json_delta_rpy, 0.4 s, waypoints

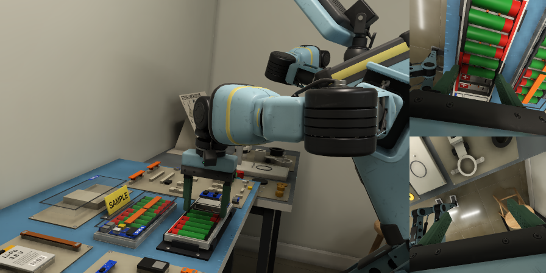R 305 -546 205, 0 0 -100, 0 -100 0, 110. L 371 415 37, 0 0 -100, 99 14 0, 71. Base. Camera 80 1151 341, 38 -91 -18, -91 -40 9

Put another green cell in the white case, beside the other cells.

{"left": {"position": {"x": 3.4, "y": -20.3, "z": 25.0}, "rotation": {"roll": 0.0, "pitch": 0.0, "yaw": -14.2}}, "base": {"forward": -0.3, "left": 0.2, "turn_left": 0.0}}
